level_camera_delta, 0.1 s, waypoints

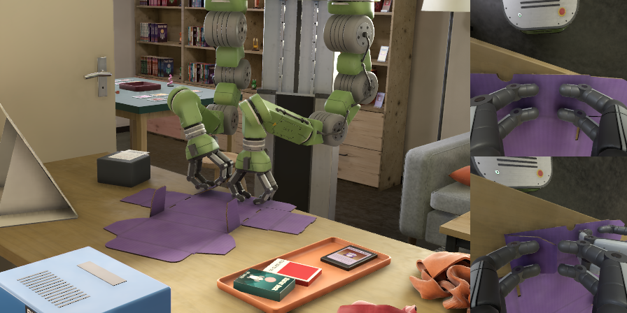R -43 496 1668, 37 91 -18, 81 -41 -41, 23, tips 18 -20 132, 18 20 131, -18 20 131, -18 -20 131. L 58 523 1613, 0 100 0, 89 0 -45, 25, tips 19 20 130, 18 -21 130, -18 -21 131, -18 20 131. Base. Camera 1283, 1 24 97, 100 -2 0

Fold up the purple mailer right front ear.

R508517497502500504501t500498499i500500500m500500500r500500500 L502508502501500499505t500501502i500496503m500498501r500500501 B501500500
